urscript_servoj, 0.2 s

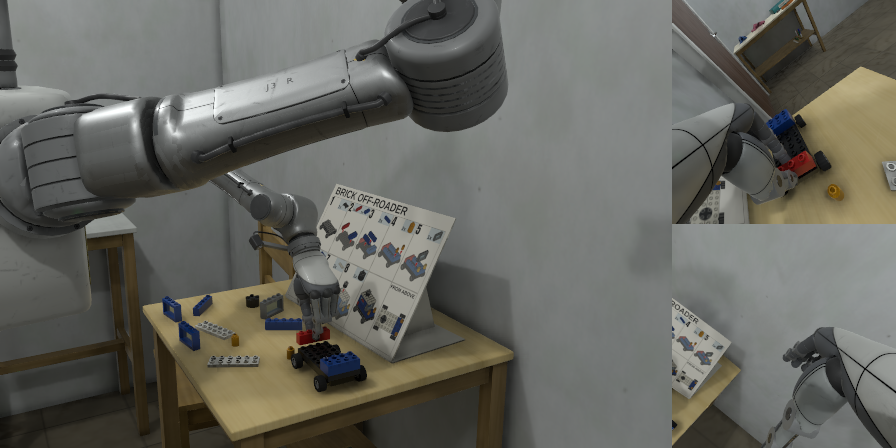R joints 90 66 -39 95 -102 103 -135, 594 -223 536, 0 0 -100, 100 0 0, 104, tips 9 -10 133, 25 112 135, 7 113 135, -11 113 131. L joints 73 45 -89 107 97 -35 -31, 552 17 63, -1 -3 -100, 12 99 -3, 2, tips 16 -37 133, 18 -62 135, 7 -49 67, -11 -47 60. Torso joints 711. Base. Camera -83 -928 566, 57 78 -25, 81 -59 0
servoj([1.5711, 1.1603, -0.6830, 1.6606, -1.7720, 1.7964, -2.3626]) # right
rq_move(0) # right
set_thumb([0.009, -0.010, 0.133]) # right
set_index([0.025, 0.112, 0.135]) # right
set_middle([0.007, 0.113, 0.135]) # right
set_ring([-0.011, 0.113, 0.131]) # right
servoj([1.2786, 0.7849, -1.5519, 1.8695, 1.6923, -0.6149, -0.5398]) # left
rq_move(250) # left
set_thumb([0.016, -0.037, 0.133]) # left
set_index([0.018, -0.062, 0.135]) # left
set_middle([0.007, -0.049, 0.067]) # left
set_ring([-0.011, -0.047, 0.060]) # left
set_torso([0.711])
set_base([0.000, 0.000, 0.0000])

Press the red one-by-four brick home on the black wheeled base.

servoj([1.2784, 0.7854, -1.5534, 1.8729, 1.6861, -0.6126, -0.5387]) # left
rq_move(255) # left
set_thumb([0.021, -0.077, 0.113]) # left
set_index([0.026, -0.023, 0.111]) # left
set_base([0.000, 0.000, -0.0004])
